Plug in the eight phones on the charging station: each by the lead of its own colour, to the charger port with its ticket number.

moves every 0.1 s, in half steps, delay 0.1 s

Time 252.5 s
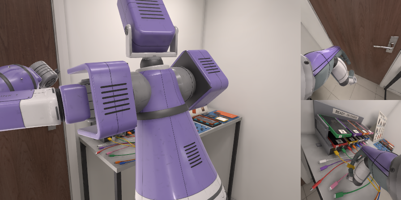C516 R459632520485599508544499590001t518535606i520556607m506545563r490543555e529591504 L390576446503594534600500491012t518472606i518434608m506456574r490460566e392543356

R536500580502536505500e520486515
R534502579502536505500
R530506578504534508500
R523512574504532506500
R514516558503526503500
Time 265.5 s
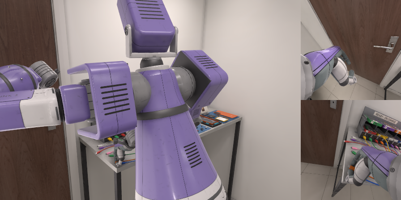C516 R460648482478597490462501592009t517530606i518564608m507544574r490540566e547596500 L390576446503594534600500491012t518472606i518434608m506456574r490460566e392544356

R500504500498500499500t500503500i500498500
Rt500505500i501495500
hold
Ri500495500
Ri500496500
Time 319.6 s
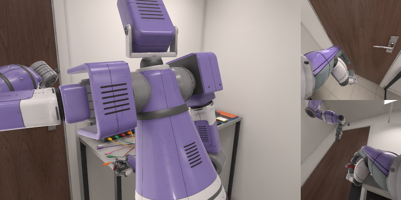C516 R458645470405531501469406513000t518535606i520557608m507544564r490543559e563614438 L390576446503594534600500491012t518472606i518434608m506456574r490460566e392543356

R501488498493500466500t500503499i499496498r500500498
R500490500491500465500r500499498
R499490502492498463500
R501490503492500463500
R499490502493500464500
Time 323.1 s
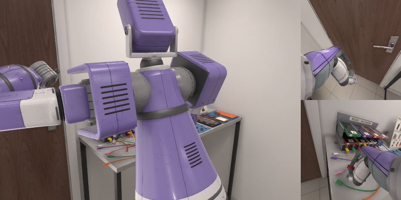C516 R454631508474597503510500599002t518534607i519556608m507545563r490543556e537608485 L390576446503594534600500491012t518472606i518434608m506456574r490460566e392544356

R496500535502532501500
R496500537500534500500
R494500536500534500500
R494500536500534500500
R493500538498534499500
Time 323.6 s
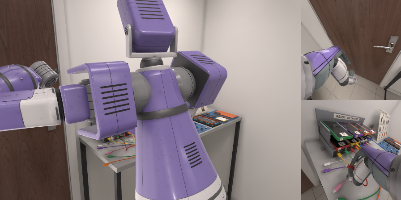C516 R453631518476597511541500591002t518534607i519556608m507545563r490543556e527608483 L390576446503594534600500491012t518472606i518434608m506456574r490460566e392544356

R496500537498534499500e459486507
R495502539498534499500e463480515
R495504539498532499500e462482512
R495508539498532499500
R498512537499530497500
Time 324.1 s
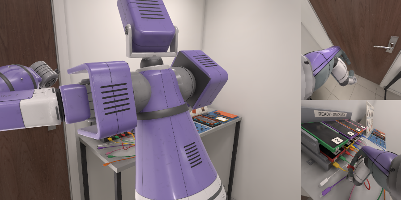C516 R452633528480597515565502576002t518534607i519556608m507545563r490543556e517604485 L390577446503594534600500491012t518472606i518434608m506456574r490460566e392544356

R498512535500528500500
R498510525500520500500t500506497i501494497
R499508516500514500500t500505497i501495497
R499504508t500505498
hold
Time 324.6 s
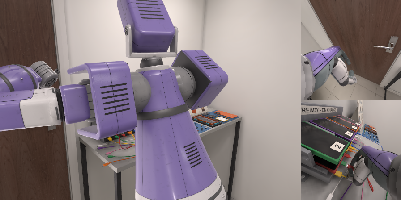C516 R452635534483597517577502564002t518534606i519556608m507545563r490543556e510601485 L390576446503594534600500491012t518472606i518434608m506456574r490460566e392544356

hold
hold
R495500509497502497500
R491498514492506493500
R489496513490506492500
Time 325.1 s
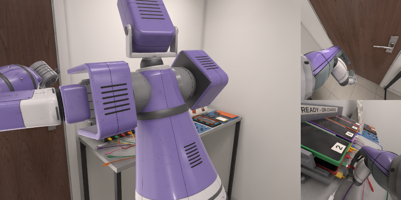C516 R451635536486598515578502562002t518534607i519556608m507545563r490543556e507599486 L390576446503594534600500491012t518472606i518434608m506456574r490460566e392544356

R492496510494504494500
R495498509497504497500
R494500506498504499500
R493500508500506500500
R493500508500506500500
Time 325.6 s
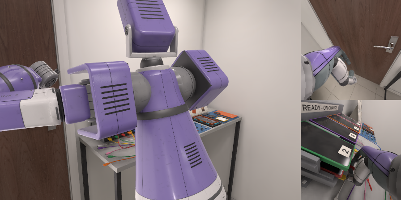C516 R450634538490599512581501558002t517534607i519556608m507545563r490543556e502595487 L390576446503594534600500491012t518472606i518434608m506456574r490460566e392544356

R496500505500504500500
Rt502506497i501493496
Rt502508497
Rt502509496i501492495
Ri501491495
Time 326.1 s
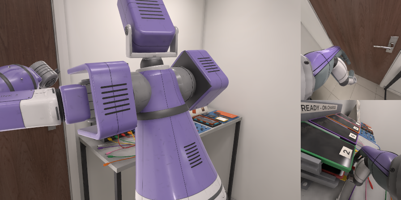C516 R449634538490599512582501557001t517535606i519556608m507545563r490543556e502595487 L390576446503594534600500491012t518472606i518434608m506456574r490460566e392544356

R497500503t503512494i502488493
R494500504500502500500t503516491i503485490
R492498504502506501500t504517491
R490498505502508501500i504484490
R491500507500506500500i503484490
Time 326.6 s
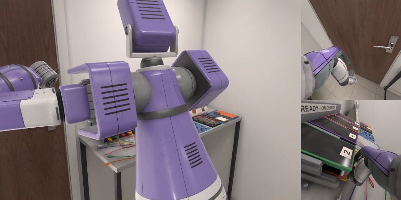C516 R449634538491599513584501554000t517536605i519556607m507545563r490543556e500594487 L390576446503594534600500491012t518472606i518434608m506456574r490460566e392544356

R490500509500506500500
R490500511500506500500
R490500511500506500500
R490500511499506502500
hold
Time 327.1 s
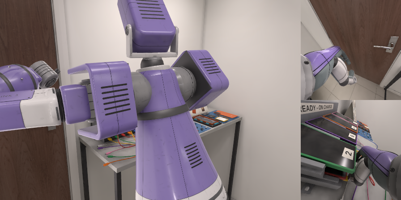C516 R448634539492599513587501549000t515536605i519556608m507545563r490543556e497591487 L390576446503594534600500491012t518472606i518434608m506456574r490460566e392544356

hold
hold
R489500507502500501500t507516492i503483489
R485500506503502503500i504483489
R483500505505502504500
R482500504t505516491e494488506
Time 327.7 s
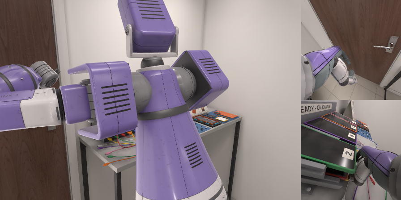C516 R448634539490598515588501547000t514537605i518557608m507545563r490543556e497592487 L390576446503594534600500491012t518472606i518434608m506456574r490460566e392544356

R482500504501500503500e494486511
R483500505e493486508
R484500503e492488504
Re490490503
hold
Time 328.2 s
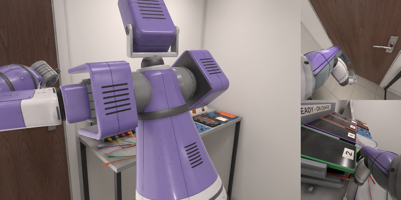C516 R447635538489598516589502546000t514538604i518558608m507545563r490543556e497591488 L390576446503594534600500491012t518472606i518434608m506456574r490460566e392543356

hold
R489498509
R492498510
R495498513
R497498516
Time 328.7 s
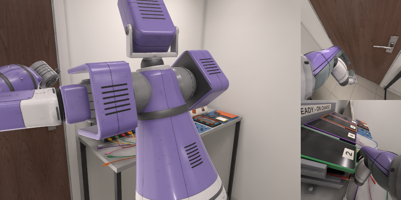C516 R447634539489598516588502547000t513538604i518558608m507545563r490543556e498591489 L390576446503594534600500491012t518472606i518434608m506456574r490460566e392543356

R499498516500500500500
R499498515
R496498511
R493500508
R492500506
R490498505
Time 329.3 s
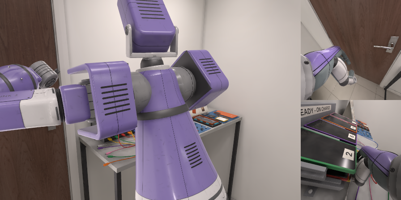C516 R448634540489598517588502547000t512538604i519557608m507545563r490543556e498591489 L390576446503594534600500491012t518472606i518434608m506456574r490460566e392543356

hold
hold
R493498502498496499500
R494498500498492499500t508513493i503484491
R498500499499492497500t507512494i503485492
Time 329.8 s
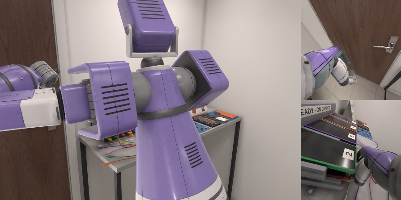C516 R447634539489598516588502548000t512537604i518557608m507545563r490543556e499592489 L390576446503594534600500491012t518472606i518434608m506456574r490460566e392543356

R500500500501492498500i503486492
R500500500t506511494
hold
Rt505511494i503487492
hold
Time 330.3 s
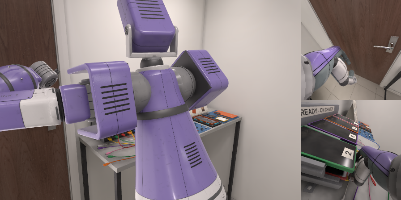C516 R448634539489598516586501552000t514536605i518556608m507545563r490543556e500593489 L390576446503594534600500491012t518472606i518434608m506456574r490460566e392543356

Rt504509496i502490495
Rt501503499i500496499
Rt500499500i500501500
Rt500499500
Rt501498500i500501499
Rt501498500i500502500
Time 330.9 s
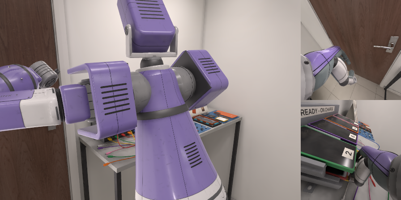C516 R448634539489598516585501552003t514534605i518559608m507545563r490543556e500592489 L390576446503594534600500491012t518472606i518434608m506456574r490460566e392543356

Rt501496501i500503500
Rt500497500
Rt501499500i500503499m500499503r500499503
Rt502501500m500498507r500499505
Rt503501501m500498507r500499505
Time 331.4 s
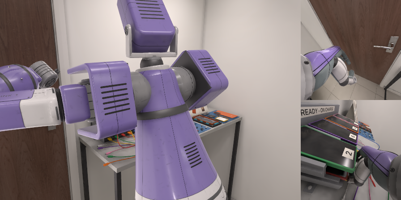C516 R447634539489598516585501552007t515532606i518563608m507544568r490542560e500592489 L390576446503594534600500491012t518472606i518434608m506456574r490460566e392543356

R505500498503494503500m500499507r500499505
R509500493506490506500t501500500r500499504
R516502484509488505500r500499504
R518502479511488506500m500501502
R517502482509492505500
